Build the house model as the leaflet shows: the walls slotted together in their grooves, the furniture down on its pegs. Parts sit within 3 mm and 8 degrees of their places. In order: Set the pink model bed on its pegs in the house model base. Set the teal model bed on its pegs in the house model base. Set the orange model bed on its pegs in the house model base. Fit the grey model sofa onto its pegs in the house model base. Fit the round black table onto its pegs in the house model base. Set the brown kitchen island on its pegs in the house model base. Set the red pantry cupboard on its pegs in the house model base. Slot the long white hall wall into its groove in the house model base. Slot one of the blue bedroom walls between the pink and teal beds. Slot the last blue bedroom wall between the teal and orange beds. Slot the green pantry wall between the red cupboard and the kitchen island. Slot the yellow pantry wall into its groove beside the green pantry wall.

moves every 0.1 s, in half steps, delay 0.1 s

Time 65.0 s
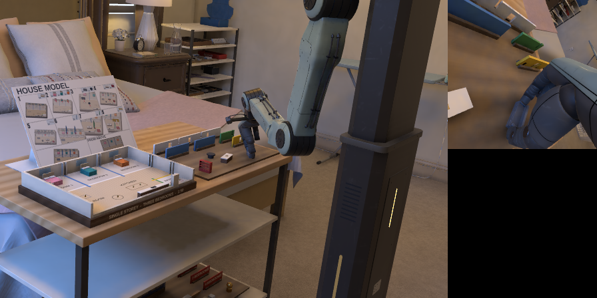C517 R546654752526597505482500598027t520524648i519587650m508553582r487549573e569606639

R498470501m500500497r500501497
R500460500t501518497m500501497r500501497
R500460500
R500472500
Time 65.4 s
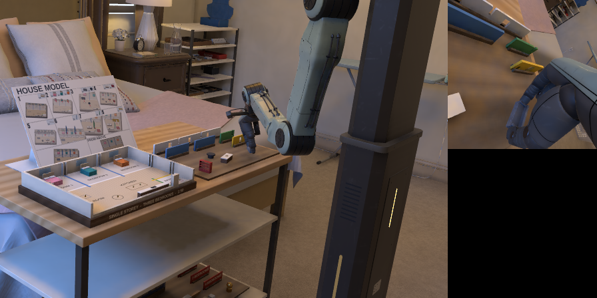C517 R546648752525597505482499598027t519524648i520587650m508553578r487550570e568606639

R500484500r500501498
hold
hold
hold
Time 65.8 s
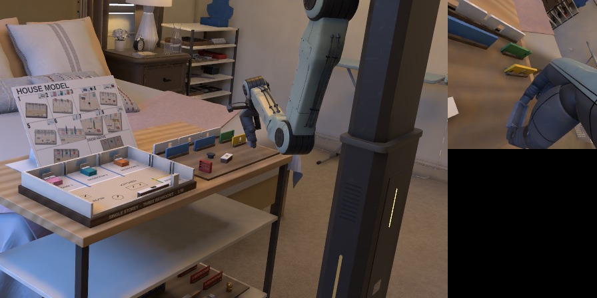C517 R546644752525597505481499598028t519523648i520587650m508554576r487551567e568606640

R489492486500494500500
R474484469500486500500
R456482448500478500500
R442482433498470501500
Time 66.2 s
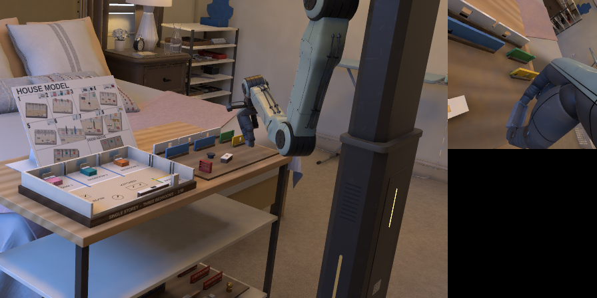C517 R542642747525597507474499597028t519523648i520587650m508554576r487551567e568606638

R437486425497466500500
R434490422498464501500
R433492420498462501500
R433492420498464501500
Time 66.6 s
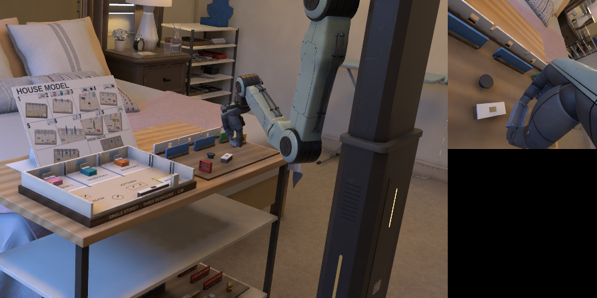C517 R528639731523597513450500587028t519523648i520587650m508554576r487551567e571608628

R433492420497464502500
R433494420497462502500
R431496422498462501500
R431496422497464500500
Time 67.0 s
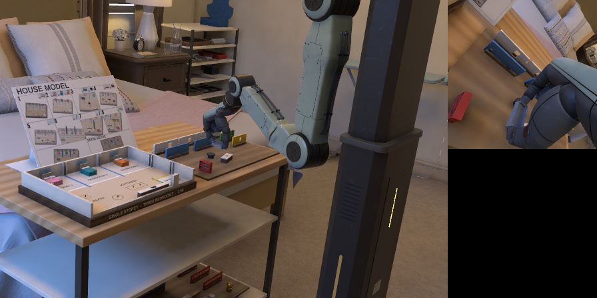C517 R513637713518597518428500569028t519523648i520587650m508554576r487551567e574608620

R433496420496464501500
R433496420497462502500
R431496422497462502500
R431496422497464502500
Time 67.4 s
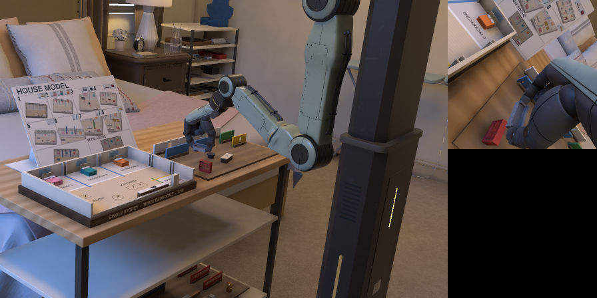C517 R497636696512597522412501547028t519523648i520587650m508554576r487551567e577608617

R433498423497464500500
R431498422497462500500
R431498422497462502500
R431498422497464502500
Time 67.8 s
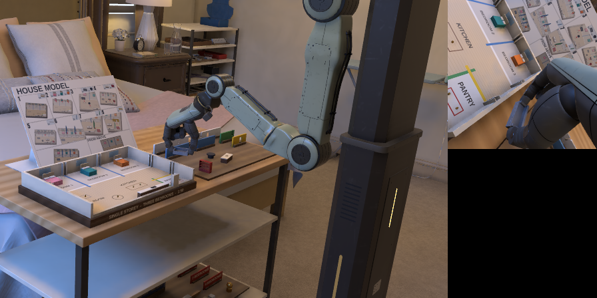C517 R482635679507597524402502520028t519523648i520587650m508554576r487551567e576608618

R434500422497464500500
R431500422497462500500
R431500422496462501500
R433502423497464502500
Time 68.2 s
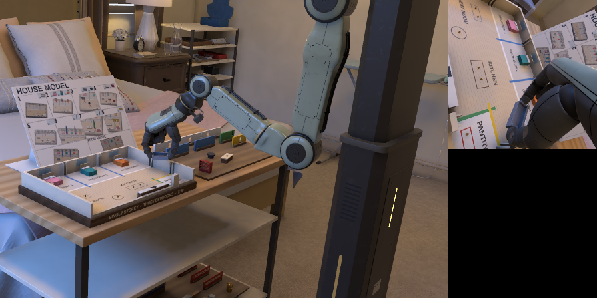C517 R467635661501597524400502492028t519523648i520587650m508554576r487551567e571608621

R433502423498464501500
R431502422497462500500
R431504422497462500500
R430506423497464500500
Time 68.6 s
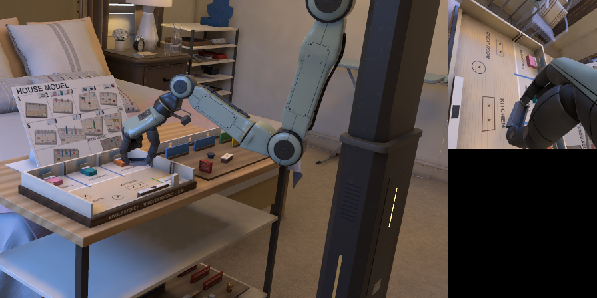C517 R452636644495597522406503465028t519523648i520587650m508554576r487551567e561607623

R430506423497464500500
R431508422497462500500
R431512422497462502500
R431518424497464502500
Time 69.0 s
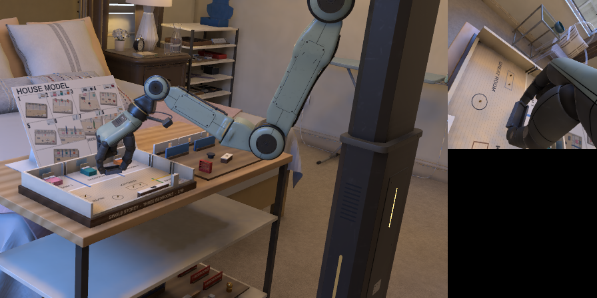C517 R437637627490598519420503440028t519523648i520587650m508554576r487551567e547604624

R436524428497466500500
R442530436497470500500
R460534457498480501500
R479532478500488503500
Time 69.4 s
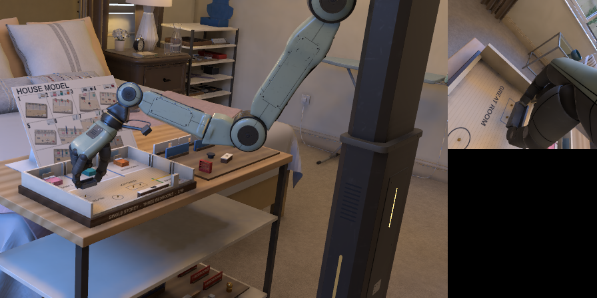C517 R424643612486598516436503423028t519523648i520587650m508554576r487551567e533599623

R494518492t502519496i502482496m500500499
R499504498
hold
hold
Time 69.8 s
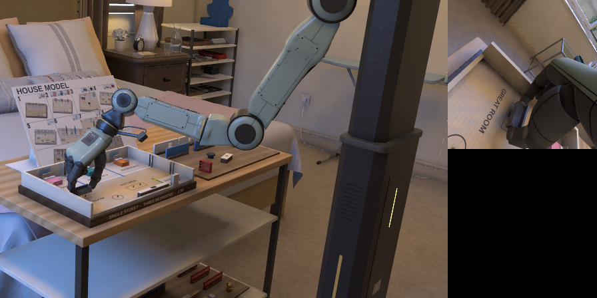C517 R422647610485598515439503421028t520524648i519587650m508554576r487551567e531598622

R497502500
R497504500
R499506498
R500506500
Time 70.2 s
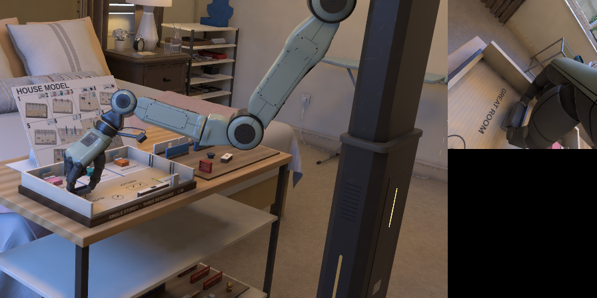C517 R422647610485598515439503421028t520524648i519587650m508554575r487551567e531598622

R500508500
R500510500
R500508500
R500508500
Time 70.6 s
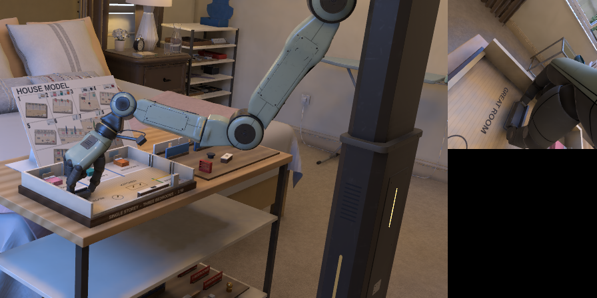C517 R422649610485598515439503421028t520524648i519587650m508554575r487551567e531598622

hold
hold
hold
Rt501514498i502486498
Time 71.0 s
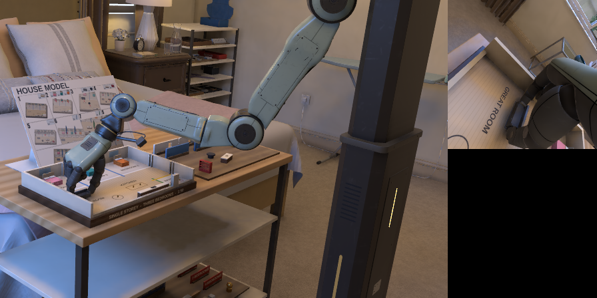C517 R422650610485598515439502421028t520524648i519587650m508554575r487551567e531598622

Rt500505499i500495499
Rt500499500i500501500
hold
Rt500499500i500501500
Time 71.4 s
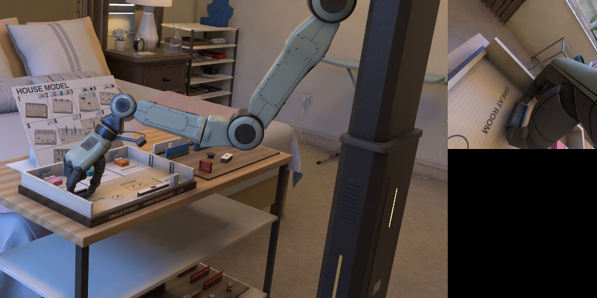C517 R422650610485598515439502421030t519522648i519588650m508554575r487551567e531598622

hold
Rt500497500i500503500
Rt500496500i500504500
hold
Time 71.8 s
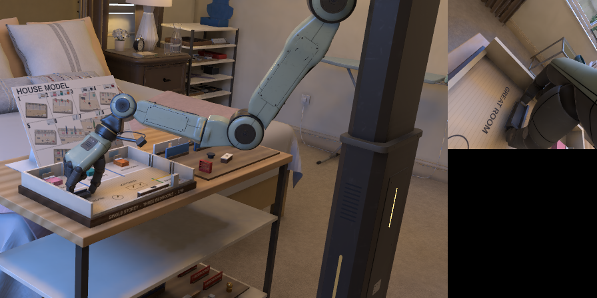C517 R422650610485598515439502421033t519520648i519590650m508554575r487551567e531598622

Rt500499500i500501500
Ri500501500m500500501r500500501
Rt500499500i500502500m500499506r500498506
R500496500t500499500m500498509r500497508
R502480503499502498500m500499510r500498509
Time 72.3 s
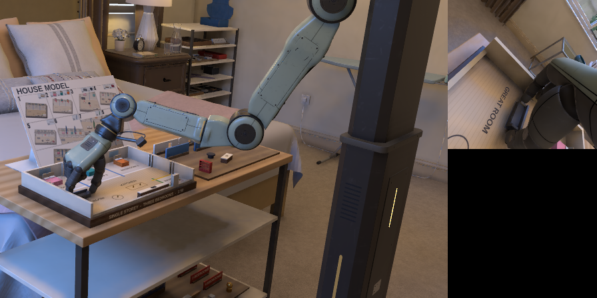C517 R422650610485598515439502421036t519518648i519593650m508553577r487551568e531598622

R506462508499506498500t500502500i500498500m500500509r500499508
R516454521494518499500t500505500i500495500
R525456534492528499500
R531466542490532497500t500504500i500496500
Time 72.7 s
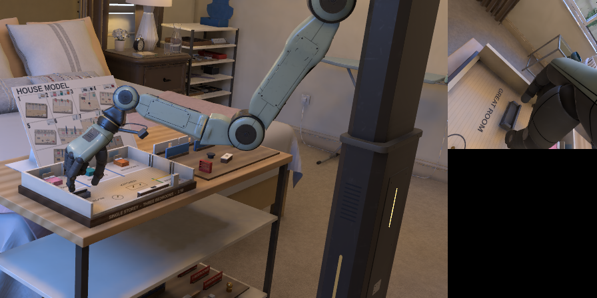C517 R423643612486598514434501425034t519519648i519592650m508552589r487548579e533599623

R534474545490534497500t500501500i500499500
R534482545490536497500t500506499i501493499m500500498r500500498
R532486543492536499500t500501500i500499500m500500501r500500499
R532488546492536499500t500503500i500496500m500501500
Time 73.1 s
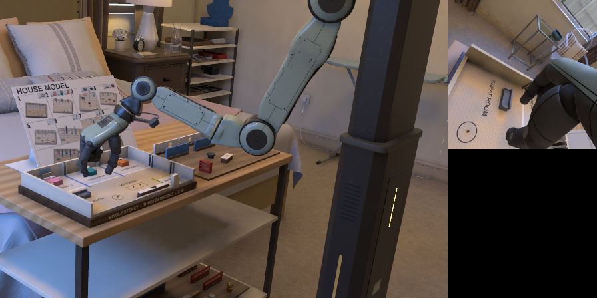C517 R431637621491599509417497445028t519523648i520589650m508552589r487548580e541602624

R534488545490536500500t501509499i501491499m500500498r500500498
R534490545493536500500t500500501i500499500m500500501r500500501
R534492545493536500500i500503500m500500501
R534492545493536500500i499507501
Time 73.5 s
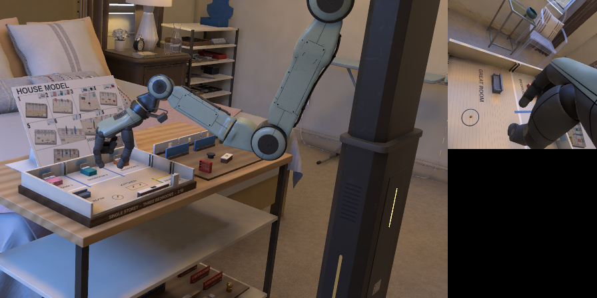C517 R438634631492600504405494470018t520530648i520581649m508552588r487548578e550605624

R534494545493536500500t500497500
R534496545491536502500
R534496545492536503500
R534496545494536502500
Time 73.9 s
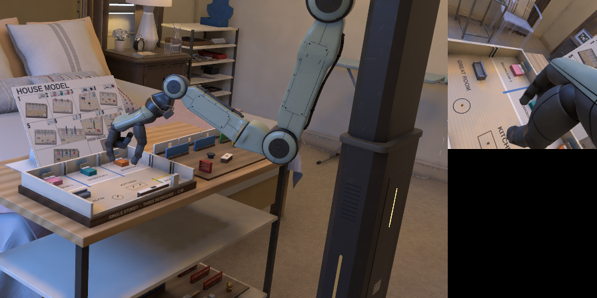C517 R446633641492600500400492499027t519524649i520588650m508553590r487548580e558607624

R534496542494536502500
R534496542494536502500
R535498544494536502500
R534498545494536505500
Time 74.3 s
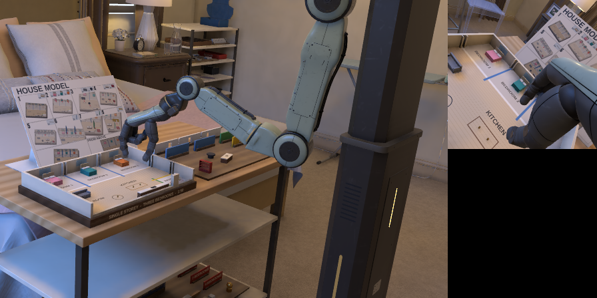C517 R453632651489599497404490527027t519524649i520588650m508553590r487548580e566608622

R532498543494536505500
R534498542495538504500
R534498542495536504500
R535500544495536504500
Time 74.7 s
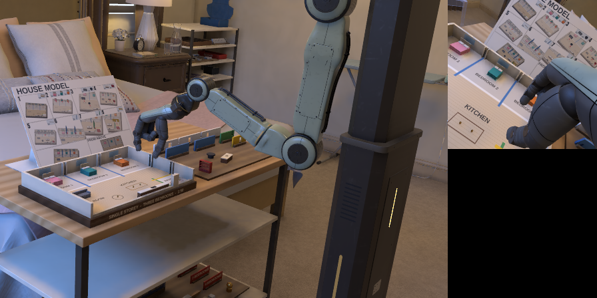C517 R461631660484599495416489553027t519524649i520588650m508553590r487548580e572608620

R535500544496536505500
R534500542496536505500
R534500542496536505500
R534500542496536505500
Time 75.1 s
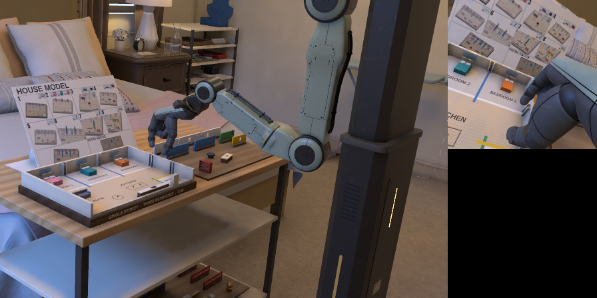C517 R468631670479598496434489575027t519524649i520588650m508553590r487548580e577608618

R534500542496538505500
R535502544496538505500
R535502544498536507500
R536502541498536507500
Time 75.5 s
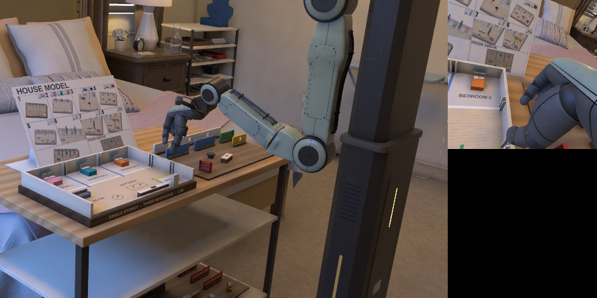C517 R476631680473596499459489591027t519524649i520588650m508553590r487548580e579608617

R536502541498536507500
R534502542498536507500
R534504542499536506500
R534504542499538506500
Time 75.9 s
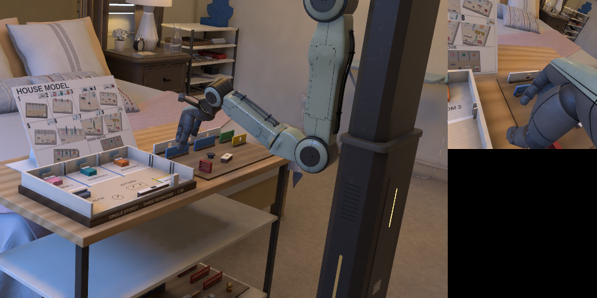C517 R483631690468595505486490599027t519524649i520588650m508553590r487548580e581608616

R534504542498538507500
R534504542498536507500
R534504542500536507500
R534504542500536507500
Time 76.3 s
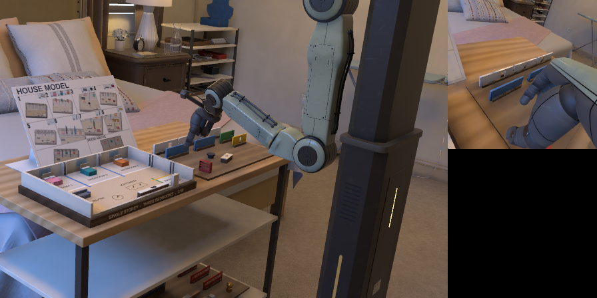C517 R491632699465593512515492599027t519524649i520588650m508553590r487548580e579608616

R534506542500536507500
R534508542500538507500
R534508542502538506500
R534508542502536506500
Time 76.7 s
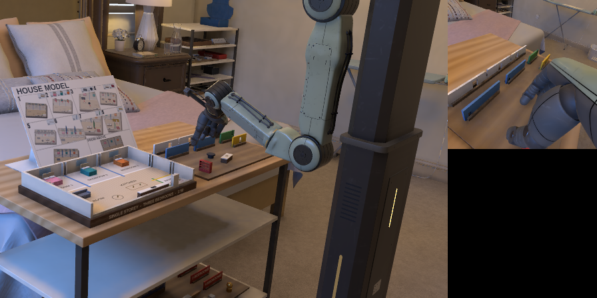C517 R499633709464591522542494590027t519524649i520588650m508553590r487548580e577608618

R534510542500536507500
R535512544502536509500
R532514543503536508500
R533520540502536506500
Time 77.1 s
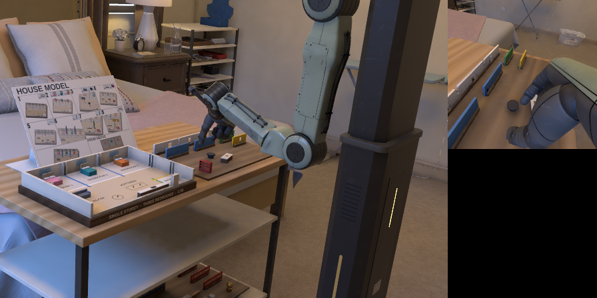C517 R506636719466588533566497575027t519524649i520588650m508553590r487548580e573608621

R530522537502532506500
R523526528504524505500
R513526518502516503500
R506516508
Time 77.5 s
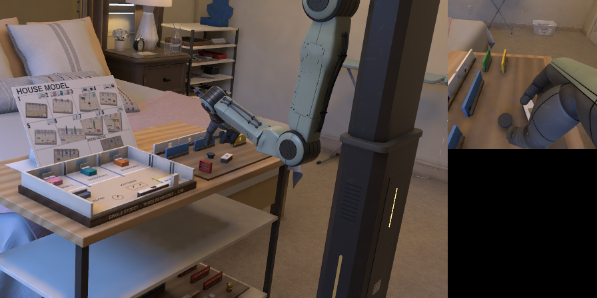C517 R513641728470586542582500558027t519524649i520588650m508553590r487548580e569608625

hold
R500500500
hold
R498502501
R493512510
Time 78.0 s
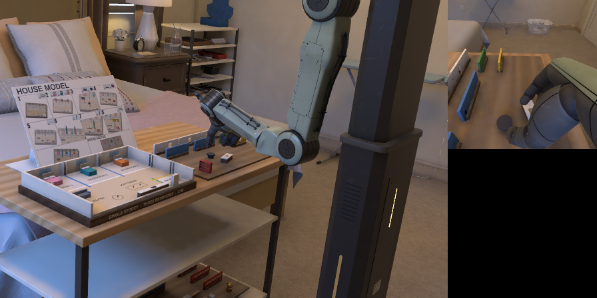C517 R514643729471586543583500555027t519524649i520588650m508553590r487548580e568608625

R486522521
R482534529
R482542529
R490538517
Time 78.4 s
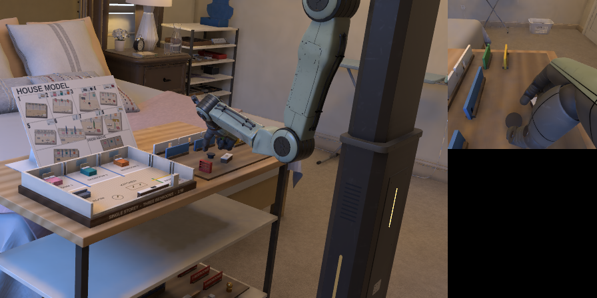C517 R511649734471586543583500555027t519524649i520588650m508553590r487548580e565607628

R496526505
R502514499
hold
hold
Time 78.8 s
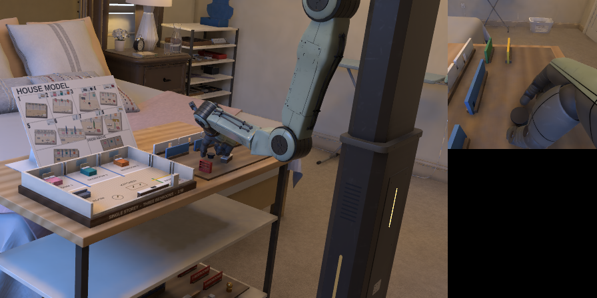C517 R510654735471586543583500555027t519524649i520588650m508553590r487548580e564607630

Rt500503500i500498500
Rt500506500i500495500
Rt500510500i501491500
Rt500505500i500495500
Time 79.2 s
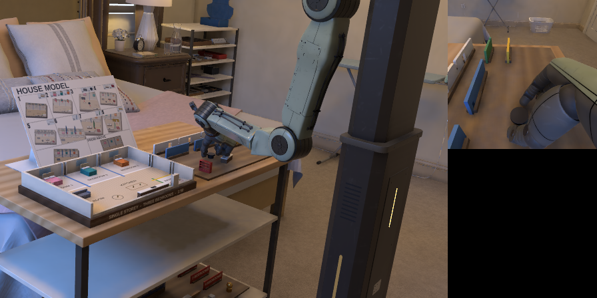C517 R510654735471586543583500555022t520528649i520585650m508553590r487548580e564607630

Rt500504500i501494500
Rt500504500i500495500
Rt500504499i500495499m500500499
Rt501508498i501492498m500500496r500500497
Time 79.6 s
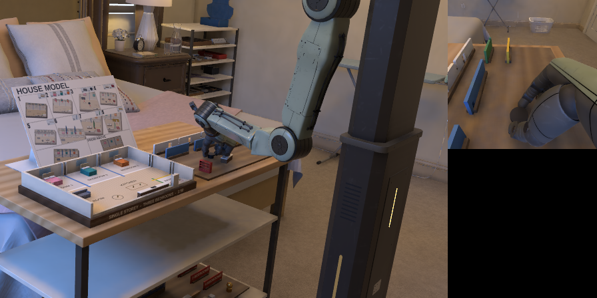C517 R510654735471586543583500555014t520533649i520579650m508553589r487548580e564607630

Rt501511497i502489497r500500496
Rm500500496
Rt501512497i502489497m500500496r500500497
Rm500500496r500500497
R498498501m500500496r500500497
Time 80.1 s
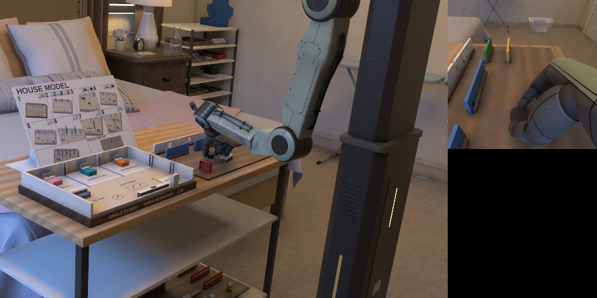C517 R510654735471586543583500555013t520534648i521579650m508553584r487548575e564607630

R498490501m500500496r500501497
R500480500m500500496r500501497
R502468499
R500460500m500501497r500501497
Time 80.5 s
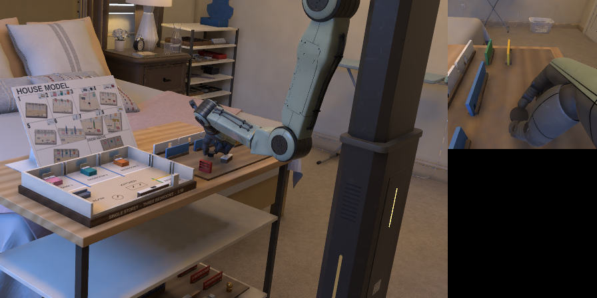C517 R510651735471586543583500555013t520534648i521579650m508553579r487549572e564607630

R500462500
R500472500
R500486500m500500499r500501498
hold
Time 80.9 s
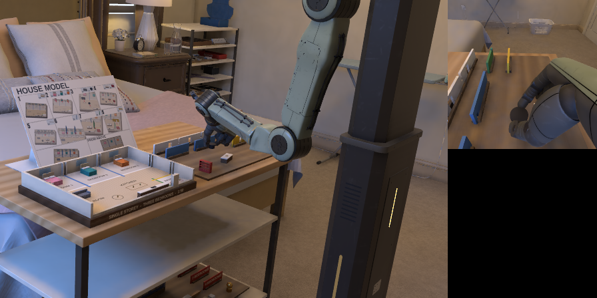C517 R510644735471586543583500555013t520534648i521579650m508554576r487550569e564607630

hold
R491490484500496500500
R482480466500492500500
R471480442500486500500
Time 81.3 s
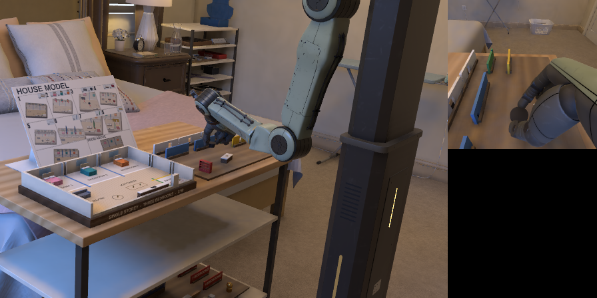C517 R509642734471586543583500556013t520534648i521579650m508554576r487551567e564607630

R460482423500480500500
R453486413499476498500
R452488409499476498500
R451490407500476500500
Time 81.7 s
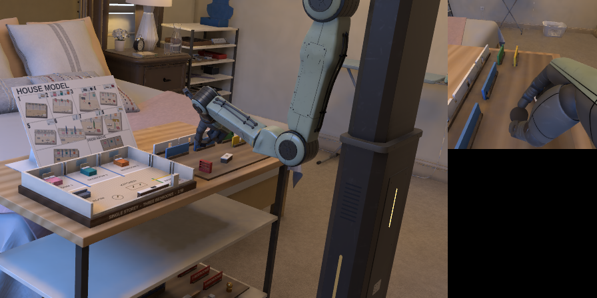C517 R501638718466586538574499567013t520534648i521579650m508554576r487551567e569608624

R451492407500474500500
R451494407498474501500
R451494407498476501500
R451494407498476501500
